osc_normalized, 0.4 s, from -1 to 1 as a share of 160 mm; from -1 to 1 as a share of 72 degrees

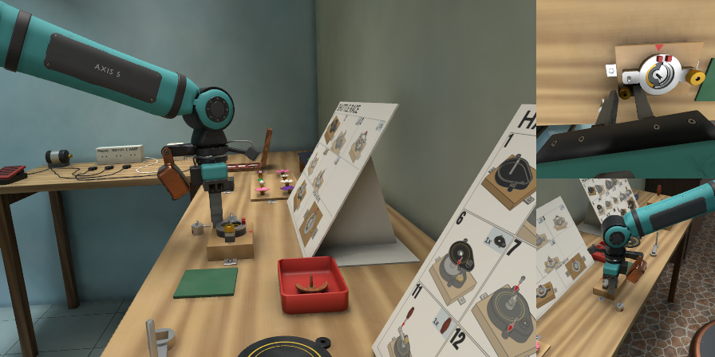R 491 445 45, 0 0 -100, 44 -90 0, 28. Camera 776 -276 284, -23 95 -20, 97 22 -5

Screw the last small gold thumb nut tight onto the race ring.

[-0.002, -0.001, 0.060, 0.000, 0.000, 0.000, 1.00]
